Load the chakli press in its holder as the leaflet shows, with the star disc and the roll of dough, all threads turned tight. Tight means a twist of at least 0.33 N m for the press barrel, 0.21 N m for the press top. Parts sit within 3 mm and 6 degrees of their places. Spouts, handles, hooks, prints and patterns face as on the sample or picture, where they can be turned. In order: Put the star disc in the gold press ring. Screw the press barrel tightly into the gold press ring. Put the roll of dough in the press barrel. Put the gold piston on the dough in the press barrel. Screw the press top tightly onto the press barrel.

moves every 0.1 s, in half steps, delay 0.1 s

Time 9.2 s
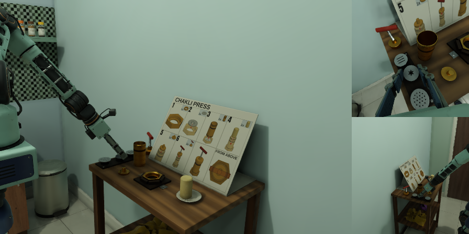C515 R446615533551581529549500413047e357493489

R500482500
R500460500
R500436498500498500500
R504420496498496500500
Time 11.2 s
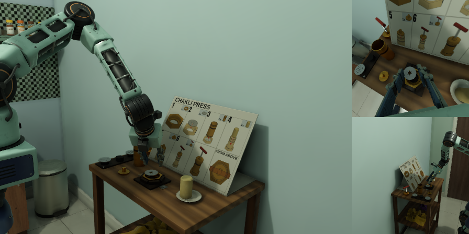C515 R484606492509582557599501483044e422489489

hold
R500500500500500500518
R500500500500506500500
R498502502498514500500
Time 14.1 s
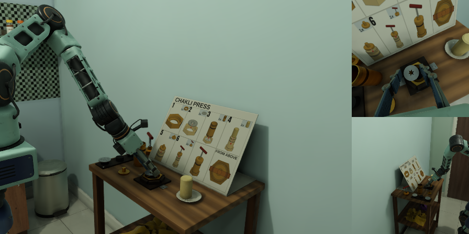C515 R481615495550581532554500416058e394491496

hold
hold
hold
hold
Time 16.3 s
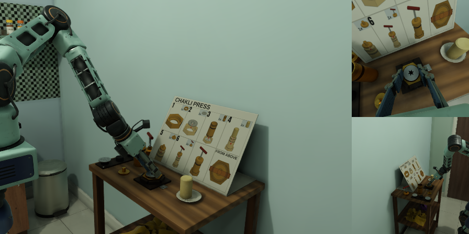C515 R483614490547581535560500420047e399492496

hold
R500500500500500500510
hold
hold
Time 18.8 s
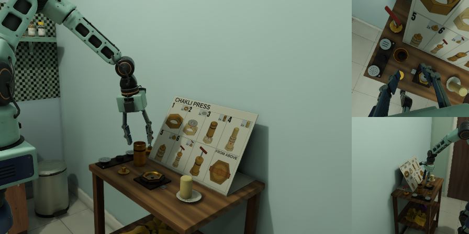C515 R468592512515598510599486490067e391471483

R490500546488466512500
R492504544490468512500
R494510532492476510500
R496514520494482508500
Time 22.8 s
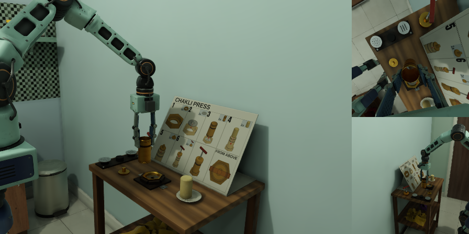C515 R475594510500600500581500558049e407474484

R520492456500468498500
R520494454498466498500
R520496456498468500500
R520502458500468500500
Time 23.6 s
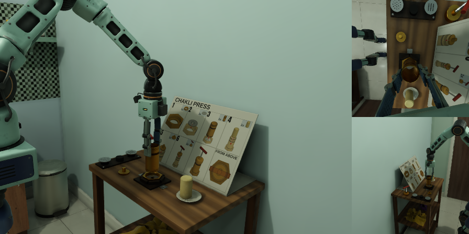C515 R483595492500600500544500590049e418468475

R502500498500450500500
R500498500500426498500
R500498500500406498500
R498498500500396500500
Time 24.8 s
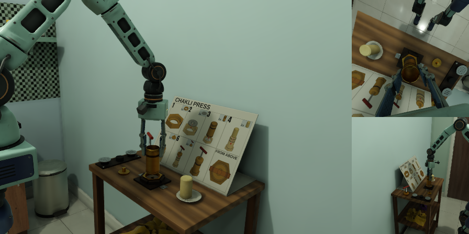C515 R483596491500600500400500503049e431462460

R500498500500394500500
R500498500500394498500
R498498500500396498500
R500498500502396500500
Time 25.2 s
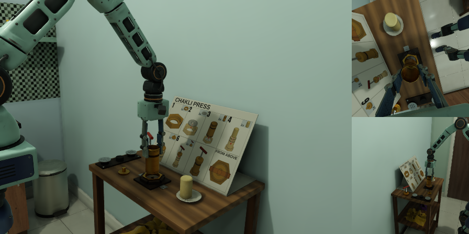C515 R483596491501600500431500428049e437462453

R500498500502396500500e520502474
R500498500500394498500
R498496500500400498500
R500498498500420500500
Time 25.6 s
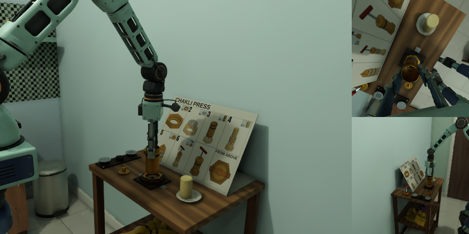C515 R483596491500600500504500400049e442462448

R500498498500446500500
R500498502502472500500
hold
R500498500500500500500
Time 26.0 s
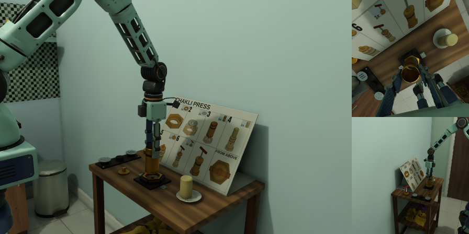C515 R483596491500600500546500411049e445463444

hold
hold
R502504492
R504512486
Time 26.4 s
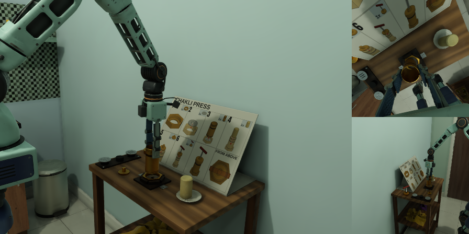C515 R483596491500600500547500411049e445463444

R502516488500498500500
R500516494
R500514498
R500510500498504500500
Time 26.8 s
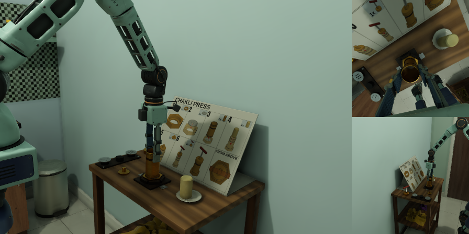C515 R484599489500600500547500412049e447464444

R498504500498524500500
R500502498500548500500
R500502498502576502500
R500502498500596502500
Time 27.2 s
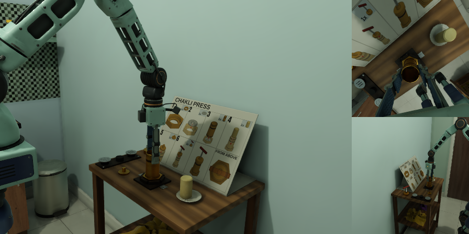C515 R484600489501600500530500405049e446465446

R500502500498606502500
R500504500500604502500e474500536
R500502498500604500500
R500502500500608500500
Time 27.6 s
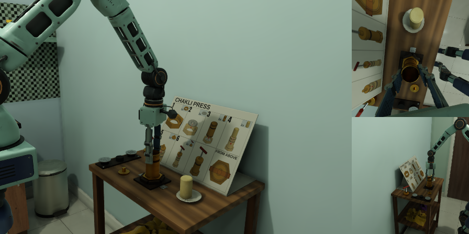C515 R484600489500600500456500410049e441464452

R500504500500604500500
R500502500500604500500
R500502500500604500500
R500502500500606500500
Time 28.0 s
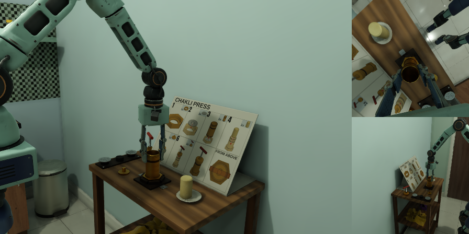C515 R484600489500600500405500470049e435464459

R500502498500608500500
R500502498500606500500
R500502498500606500500e472512536
R500502498500604500500
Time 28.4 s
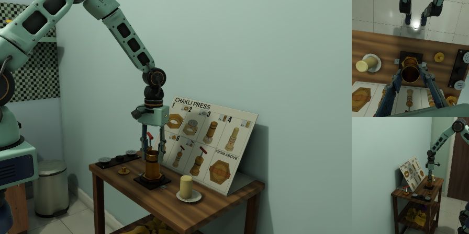C515 R484600489500600500413500549049e430465465

R500502500498606500500
R500502498498606500500
R500502498498606500500
R500502498500604500500
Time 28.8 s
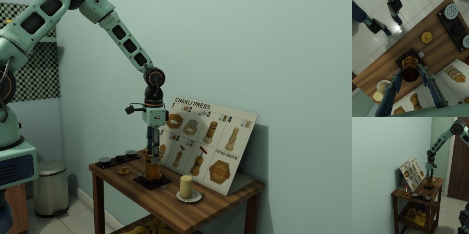C515 R484600490500600500475500597049e425468472

R500502498500606500500
R500502498498606500500e470524536
R500502498498608500500
R500502498498604500500
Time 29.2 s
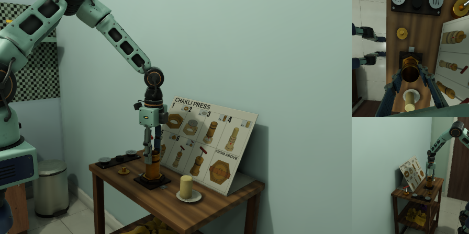C515 R484600490500600501553500585049e419472478

R500502498500606500500
R500502498500606500500e474528532
R500502498498604500500
R500502498498606500500
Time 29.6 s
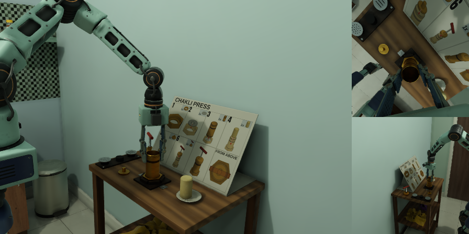C515 R484600490500600501598500521049e414477484

R500502498498604500500
R500502498500604500500
R500502498500604500500e478532524
R500502498500606500500
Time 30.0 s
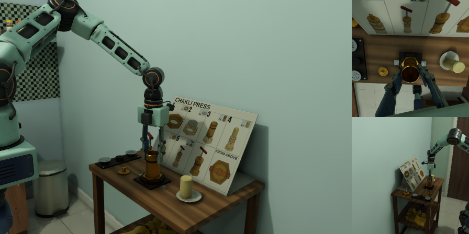C515 R484600490500600500582500443049e409483489

R500502498498606500500
R500502498500602500500
R500502498500576500500e486526516
R500502496498552500500e474558530
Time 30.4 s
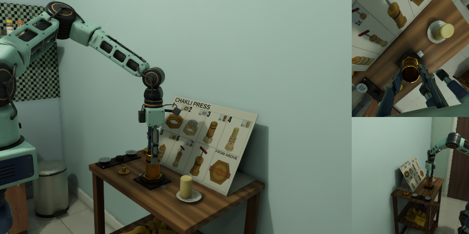C515 R484600490500600500517500402049e406489494

R500502498498526500500e474562530
R500502498498508498500
R500502498
R500502498
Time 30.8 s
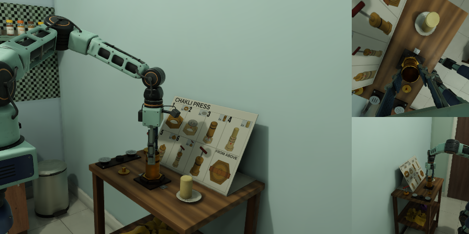C515 R483600490500600500493500400049e402498498

R500504498500500500513
hold
hold
hold
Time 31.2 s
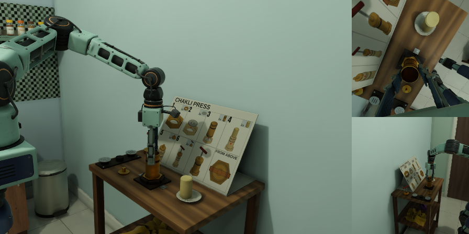C515 R483601490500600500492500400056e402499498

hold
hold
R500500500500476500500
R500500500500450500500
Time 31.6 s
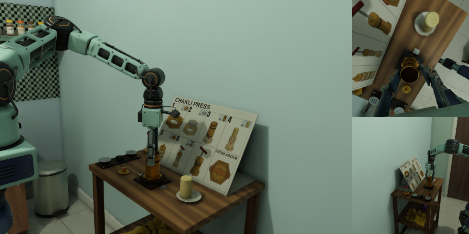C515 R483601490500600500495500400062e402498498

R500500500500424500500
R500500500498406498500e506482492
R502500500500398498500
R500500500500396500500
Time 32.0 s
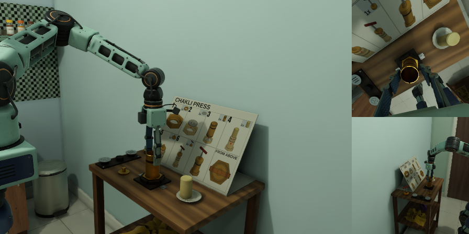C515 R483601490501600500553500415062e403494497

R502500500500398500500e512476486
R500500500498398500500
R498500500498396500500
R500498500500398498500e512474484
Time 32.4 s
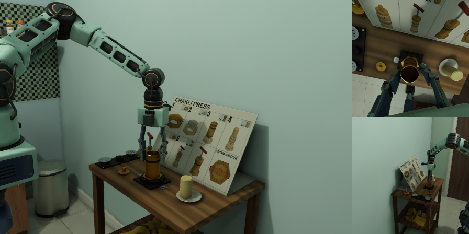C515 R484601490500600500597500478062e406489493

R500500500500398500500
R500500500500398500500
R502500500500398500500
R500500500500398500500e516476480
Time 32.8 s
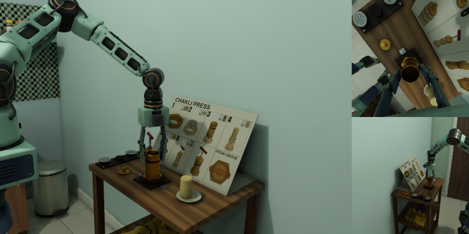C515 R484601490500600500585500553062e410483489

R500500502500398500500
R500500500498398500500
R500500500500398498500
R498500500500396500500e520476476
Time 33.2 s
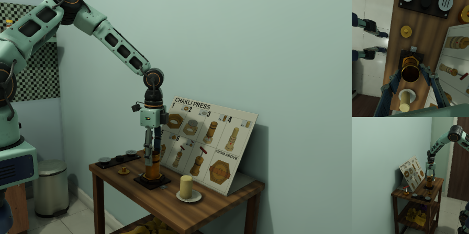C515 R484601490500600500523500597062e414478484

R500500500500398500500
R502500500500398500500
R500500500500398500500
R498500500500400498500e518484476
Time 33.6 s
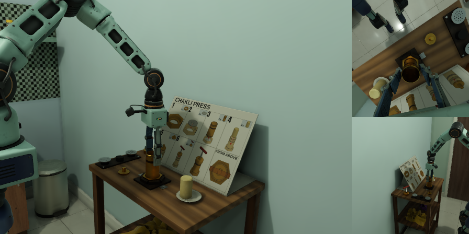C515 R484601490500600500447500585062e420472478

R500500500500398498500
R500500500498396500500
R502498500498398500500
R500500500500398500500
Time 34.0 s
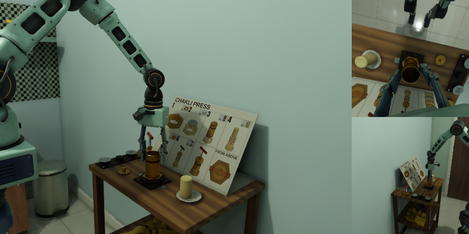C515 R484601490500600500402500522062e425469472

R500500500500398500500e522490472
R500500500500398500500
R500500502500398498500
R500500500500398498500
